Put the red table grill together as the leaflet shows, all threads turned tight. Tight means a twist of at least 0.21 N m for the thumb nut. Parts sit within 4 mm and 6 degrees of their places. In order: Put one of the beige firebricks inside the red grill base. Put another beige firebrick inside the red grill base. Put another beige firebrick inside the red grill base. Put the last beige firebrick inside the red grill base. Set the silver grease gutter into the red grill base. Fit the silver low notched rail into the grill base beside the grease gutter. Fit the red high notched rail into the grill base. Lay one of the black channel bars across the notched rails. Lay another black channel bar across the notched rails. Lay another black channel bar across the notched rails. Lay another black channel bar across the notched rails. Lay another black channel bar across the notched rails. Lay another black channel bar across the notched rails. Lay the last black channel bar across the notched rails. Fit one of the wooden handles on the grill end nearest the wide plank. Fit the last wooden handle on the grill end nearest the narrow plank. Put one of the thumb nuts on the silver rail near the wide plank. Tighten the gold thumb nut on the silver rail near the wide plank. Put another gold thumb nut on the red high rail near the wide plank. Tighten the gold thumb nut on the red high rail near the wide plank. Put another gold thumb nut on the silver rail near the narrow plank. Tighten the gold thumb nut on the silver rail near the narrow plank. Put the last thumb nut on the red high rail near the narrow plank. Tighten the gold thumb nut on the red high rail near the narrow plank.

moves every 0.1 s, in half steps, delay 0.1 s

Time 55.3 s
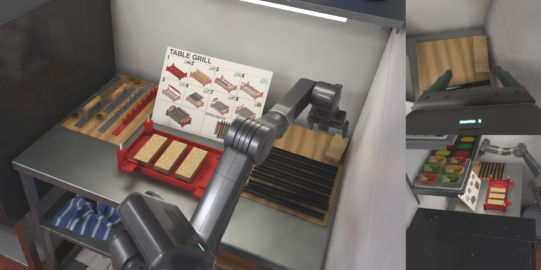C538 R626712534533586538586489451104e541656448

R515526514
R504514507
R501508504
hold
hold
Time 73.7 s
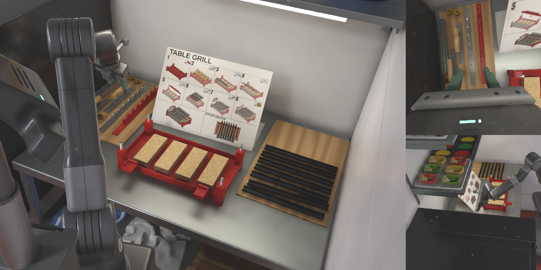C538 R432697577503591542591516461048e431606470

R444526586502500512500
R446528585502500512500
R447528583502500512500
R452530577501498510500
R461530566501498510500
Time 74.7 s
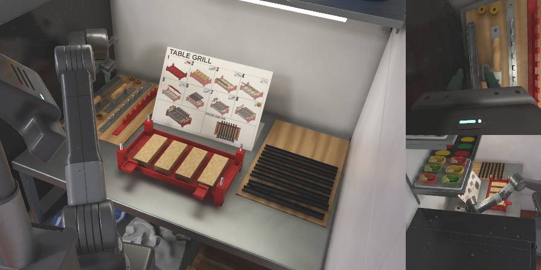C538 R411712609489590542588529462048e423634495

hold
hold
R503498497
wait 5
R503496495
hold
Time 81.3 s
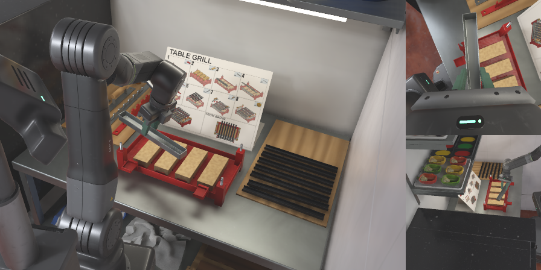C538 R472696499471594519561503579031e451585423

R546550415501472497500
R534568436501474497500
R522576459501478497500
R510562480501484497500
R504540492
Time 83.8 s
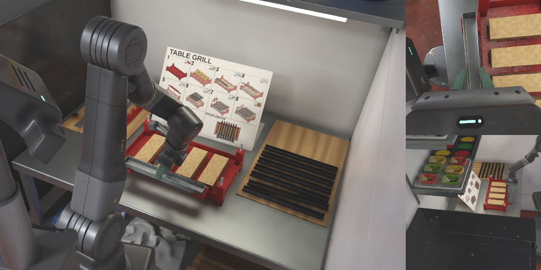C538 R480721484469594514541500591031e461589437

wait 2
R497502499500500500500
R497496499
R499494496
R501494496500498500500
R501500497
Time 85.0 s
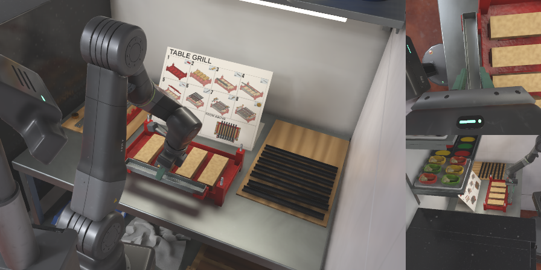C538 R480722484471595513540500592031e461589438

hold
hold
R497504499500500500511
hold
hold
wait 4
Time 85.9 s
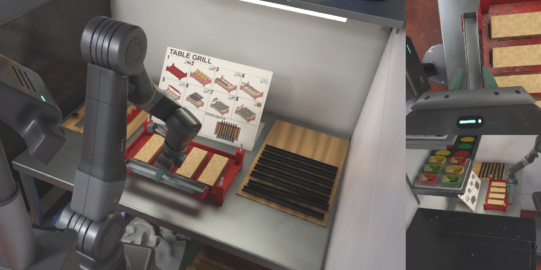C538 R480722484471595513540500592042e461589438

hold
R509472495
R514444498499504498494
R508430516495516497500
R495432544489526499487
R481448569487530498500
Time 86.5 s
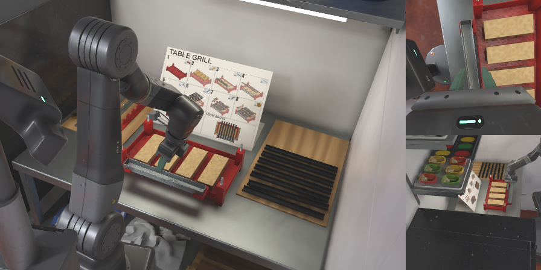C538 R482709488473595512549503587029e456586430

R469466584489532497494
R462480590489534497500
R461486593489536497497
R459492593491534497500
R459494592491534499500
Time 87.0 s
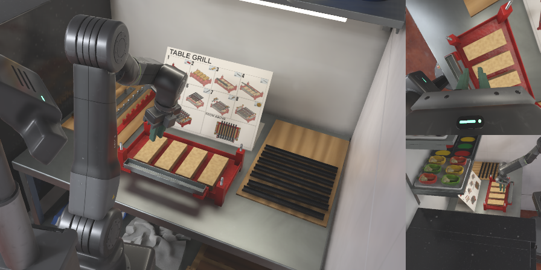C538 R472703512479597509574510567020e453589440

R459494592491534499500
R459494592492536496500
R459496592492536496500
R458496590492534496500
R460496591494534496500
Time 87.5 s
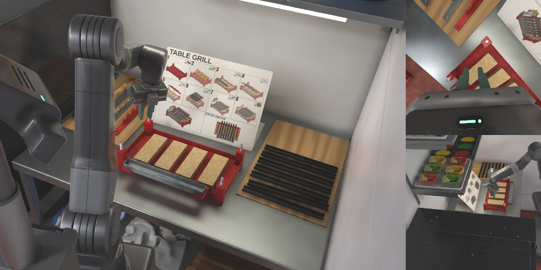C538 R461702537485599506591511539020e448596457

R460496591494534496500
R458496590494536496500
R459496592494536496500
R459496592494534496500
R460496591494534496500
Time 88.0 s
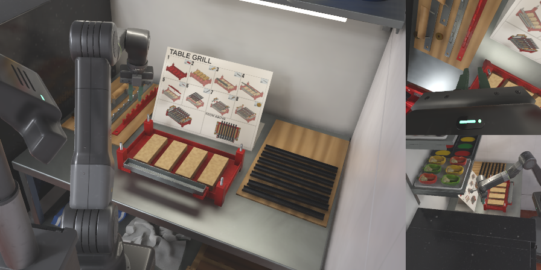C538 R450701563491600503599508507020e442608475

R460498589496536495500
R460500589496536495500
R460504589496534495500
R462510588498534494500
R465520579498532494500
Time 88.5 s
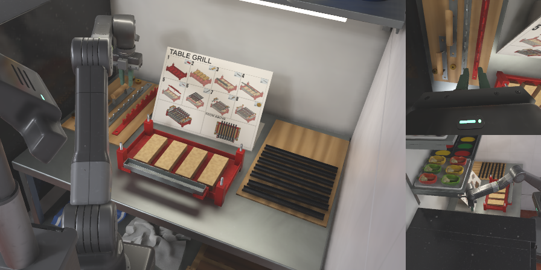C538 R439702587498600501597502474020e434631495

R473526564499526496500
R485528537501516497500
R496522512502508499500
R502512499
R501508497
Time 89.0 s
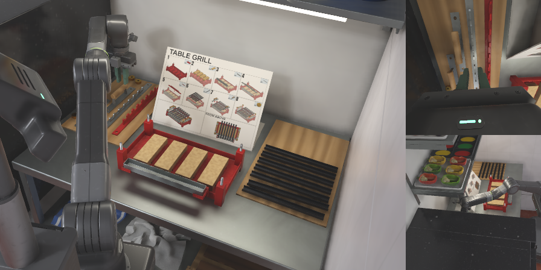C538 R435709596500600500592500461020e431647504

R501506497500500500500
hold
hold
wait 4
R503498497
hold
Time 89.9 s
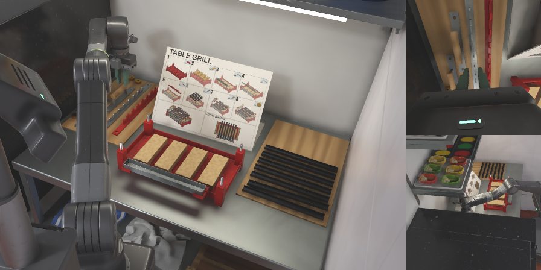C538 R435710596500600500592500461020e431647504

hold
hold
R503524495
R503552495
R503578497
R504588499
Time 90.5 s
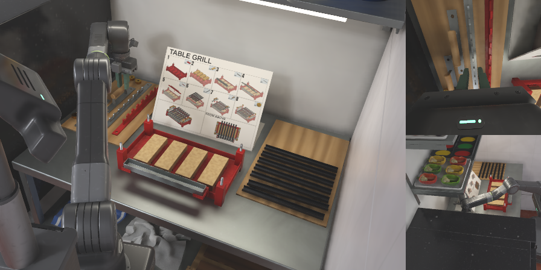C538 R435717596500600500592500461020e431648504

R503582497
R501564497
R501542497
R501526497
R501512497
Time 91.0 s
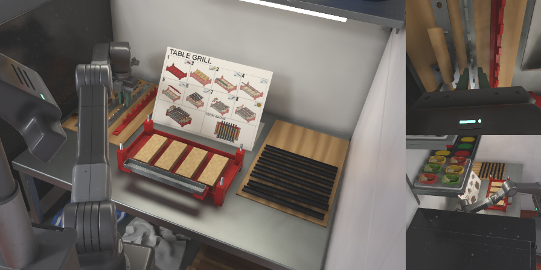C538 R435735596500600500592500461020e431654506

R501506497
R501502497
hold
hold
R499498498500500500480
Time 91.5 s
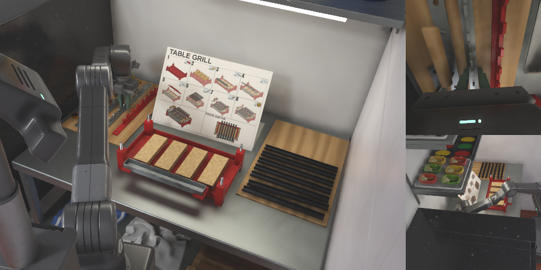C538 R435737596500600500592500461020e431654507

hold
hold
hold
hold
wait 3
R501468497
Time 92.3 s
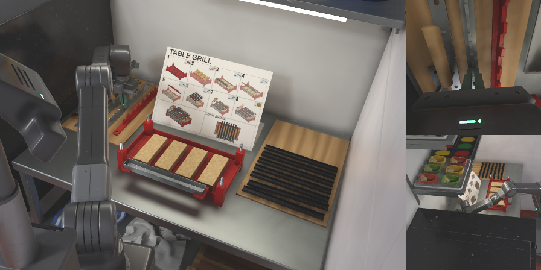C538 R435737596500600500592500461005e431654507

R503434495502494499500
R508404487503482501500
R515392470502470499500
R528398451502464499500
R536414431500464500500
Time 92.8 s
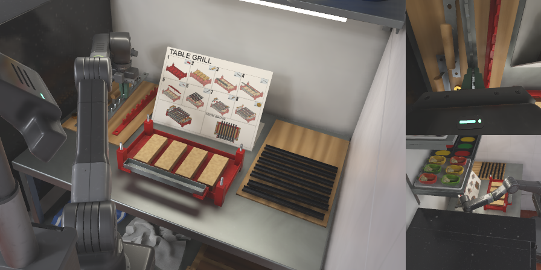C538 R437718592500600500597500476005e433637499

R544434416500466500500
R546450409500464500500
R550464402500464500500
R551474399500464500500
R551482399499464498500
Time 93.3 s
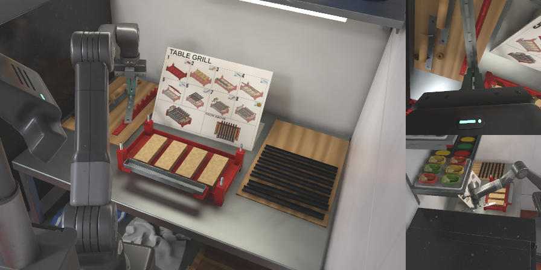C538 R450705569500600501599500511005e440612479

R553486398499464498500
R551488399500466500500
R553488398500466500500
R551488399500464500500
R551488399498464501500
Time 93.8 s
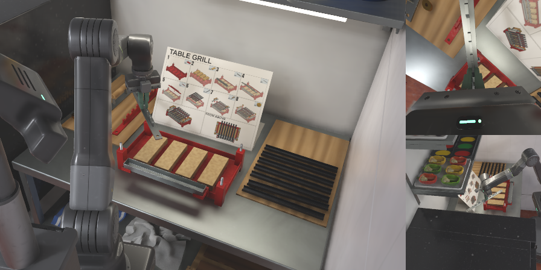C538 R464702542500600501590500544005e446597460

R551490399497464499500
R551490399499464498500
R551490399500464500500
R551492399500466500500
R552496401500466500500
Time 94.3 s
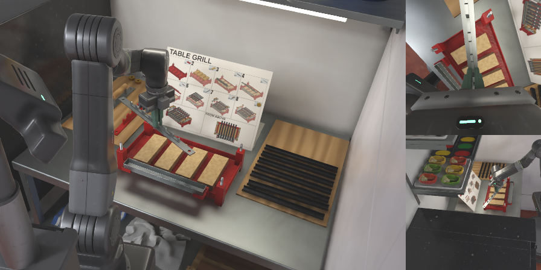C538 R479700512500600500567500574005e451589441

R552500401500464500500
R547510407500466500500
R540520417500470500500
R525524450499480498500
R511524477499490498500
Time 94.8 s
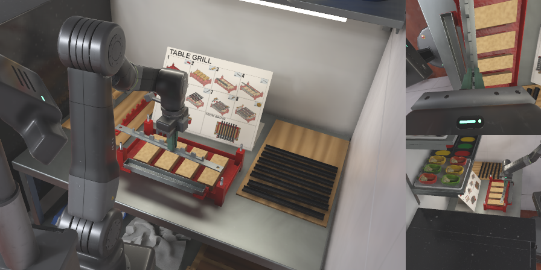C538 R490704490500600501544500590005e453586430

R501518496500496500500
R500510500
R500504500
hold
R497498499
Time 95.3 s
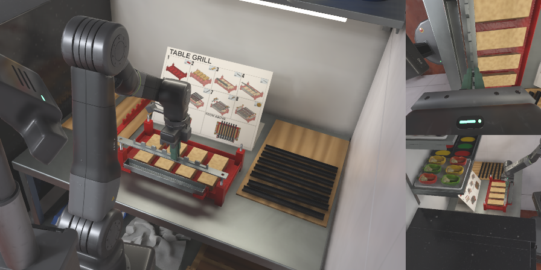C538 R491708489500600500541500591005e454587432

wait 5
R498496501
hold
hold
R497496499
hold
R497498499
R499506498
R499512498
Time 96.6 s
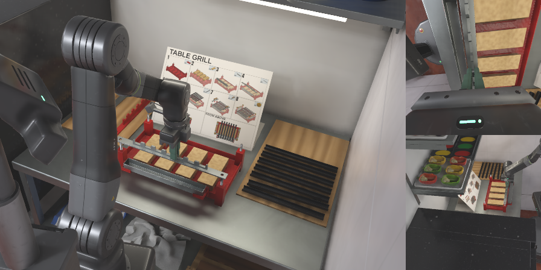C538 R491709490500600500541500591005e454587433

R499514498
R499514498
R497508499499500503500
hold
hold
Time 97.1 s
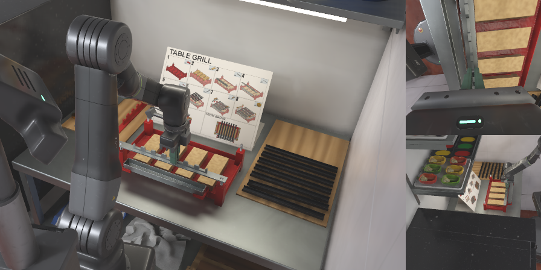C538 R491713490500600500541501591005e455588436

hold
R499508498
R499522498
R499526498
R499520498
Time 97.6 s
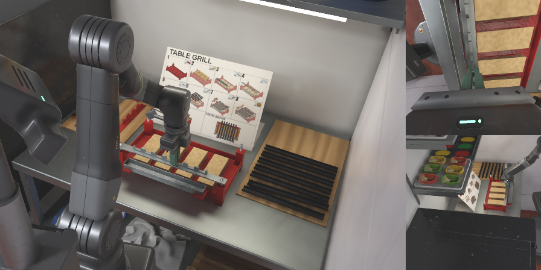C538 R491716490500600500541501591005e456589439

R499508498
hold
hold
R497502499500500500513
hold
hold
